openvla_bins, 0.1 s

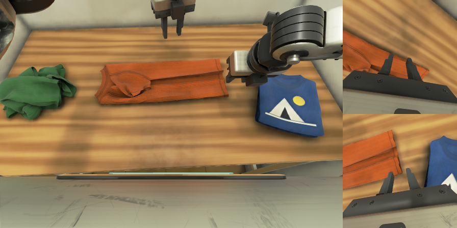R 186 -102 445, -1 8 100, 100 -3 1, 34. L 2 -264 504, -3 36 93, 95 -28 14, 36. Base. Head 0 63. Camera 1242, 0 -45 -89

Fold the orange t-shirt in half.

123 126 129 128 127 125 79 129 128 128 128 128 128 83 128 128 125 128 128
